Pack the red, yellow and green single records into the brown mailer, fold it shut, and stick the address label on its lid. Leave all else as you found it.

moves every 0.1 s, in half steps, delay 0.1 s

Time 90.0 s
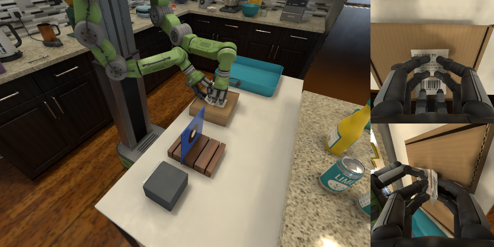C544 R532635447564570469437571531016t518485646i518517648m482517646r482486646e418597446 L547638439501600498455498411012t518515644i518488644m482488644r482513645e494574497

R479492513m500501500 Lt501509504i500487504m500489503r500510503
R473490515i500499497m500499500 Lt501509504i500487504m500490503r500509503
R471492514i500498497m500498500 Li500488504m500491503r500508502
R473494513i500497497 Lt501508503r500507502
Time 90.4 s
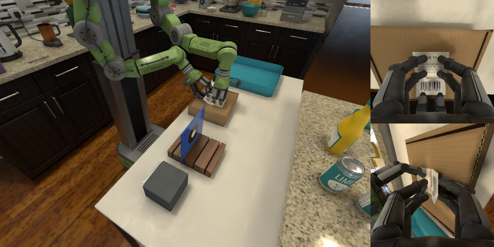C544 R529634448565570469437572531019t518485646i518520648m482519647r482485646e416597445 L547638440501600498455499411020t518518646i518482646m482481646r482519646e494574497

R485496509i500498500m500498500
Rm500498500 Li500490503
R504502498500500502500i500499501 Lm500494503r500504502
Ri500499501
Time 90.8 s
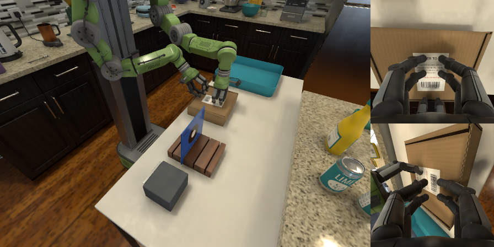C544 R525633450564570469437571531016t518485646i518517646m482517647r482485646e414597444 L547638439501600498455499410023t519519647i518481646m482480646r482521647e494574497

hold
Li500490503r500503501
Lm500494502
R504502500 Lr500502501
R506504498
R506504498 Li500491503
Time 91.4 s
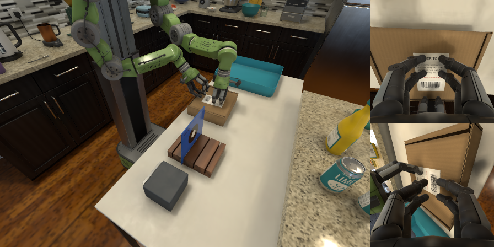C544 R525633450564570469437571531015t518485646i518516647m482516646r482485646e414597444 L547638440501600499455499410024t519520647i518480647m482480647r482521647e494574497

Lr500501501
hold
Lr500500501
R500500500 L498524506
R490498503 L498510504502498502500m500495502
R476492505t500499500i500501500m500501500r500499500 L496496504502496502500
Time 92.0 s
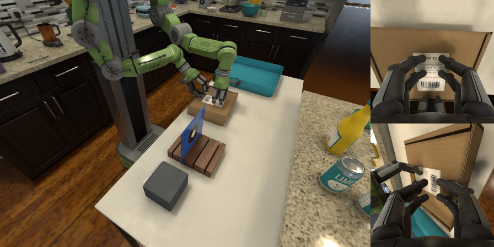C544 R526634450564570469437571531015t518485646i518516647m482516646r482485646e414597444 L547638439501600499456499410024t519520647i518480647m482480647r482521647e494574497

R454482501500498500500 L485490509t500505501r500499500
R434474494500496500500t500496500i500503500m500503500r500496500 L475488515t499500499i500495501m500501499r500498499
R427466474500494500500 L469494518t499495498i500504499m500504498
R428462456500492500500t500497500i500503500m500503500r500496500 L471506516t500494498i500508498m500504498
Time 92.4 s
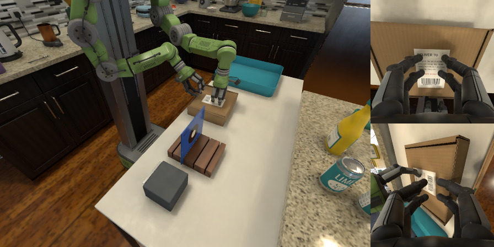C544 R517631450564571470436571530018t518483646i518517647m482517646r482483646e406596441 L545636441500600500457500410037t519525648i518472649m482476648r482520648e492574499

R433462446500490500500t500497500i500504500m500503500r500496500 L481522509t500496499m500503499
R437464446500490500500t500497500i500504500m500504500r500496500 L494530504
R441464447500492500500t500496500i500504500m500504500r500496500 Lt500499500i500503499
R445468449498492500500i500503500m500504500 Li500504500
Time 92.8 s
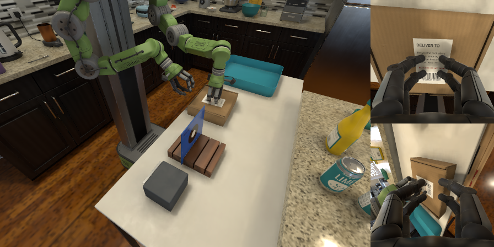C544 R502622440566571475434571526026t518479646i518521647m482521647r482479646e388591438 L541638443501600499457500409026t518520647i518478647m482480647r482519647e489576501

R458476460498494500500t500497500i500503500r500498500 L500506502502500504500
R473484473500496500500 L496494504i500505500
R489492485500498500500r500499500 L485488509
L471486514i500501500
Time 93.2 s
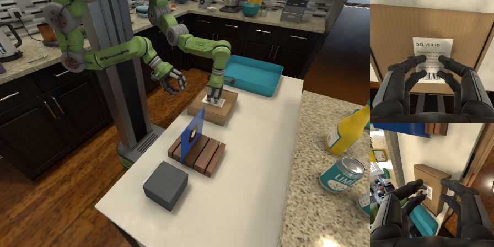C544 R493617431567571478433571523034t518475646i518525647m482524647r482476646e375586444 L540638443500600500457500409023t519519647i518481647m482480647r482519647e489576501

L463496520i500499500
L465508518
L479522511
L494528504
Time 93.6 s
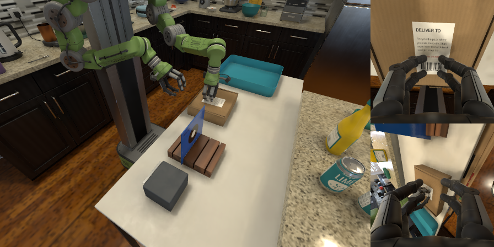C544 R493616430567571478433571522034t518475646i518525647m482525647r482475646e375586444 L534637446500600500457500410022t519519647i518482647m482481647r482519647e484578505

L500522502
Lr500501500
hold
Lt500501501i500500501
R502500500 L500518502
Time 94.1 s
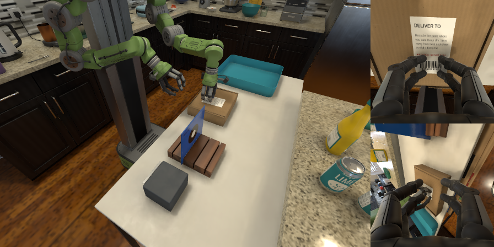C544 R492616431567570478433571522034t518475646i518525647m482525647r482475646e375586444 L533638446501600499457500410022t518518646i518481646m482480646r482518646e484579506

L500510502t500502501r500502501
L500498504
L502476504m500501500r500501500
L504450508500500500500t500504500i500497501m500499500r500502500
L509434527496500494500t500502500i500498500m500498500
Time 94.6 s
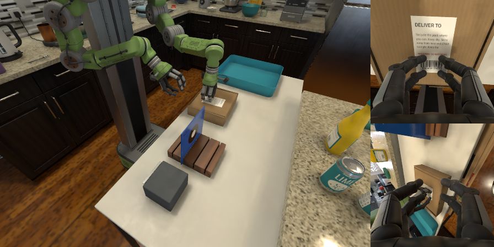C544 R493616430567571478433571522034t518475646i518525647m482525647r482475646e375586444 L533637447500600500457500410024t518520647i518481647m482481647r482520647e484578506

L513434549495500488500t500502500i500497500m500497500r500502500
L520438567493500484500t500502500i500497500m500496500r500503500
L526442576491500481500
L528444576491500481500t500504500i500495500m500495500r500505500
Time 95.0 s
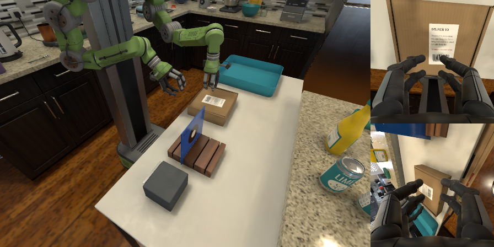C544 R493616431567571478433571522034t518475646i518525647m482525647r482475646e375586444 L537623455508600496457500410029t518523647i518478647m482478647r482522647e480576513

L526448570493500484500t500502500i500497500m500498500r500502500
L519460553495500488500t500504500i500496500m500496500r500504500
L512474535496500492500
L505488516
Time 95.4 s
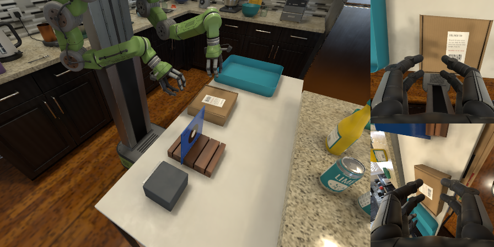C544 R493616431567571478433571522034t518475646i518525647m482525647r482475646e375586444 L542612469520597489457499410037t518526647i518474647m482474647r482526647e473575522

hold
hold
hold
hold
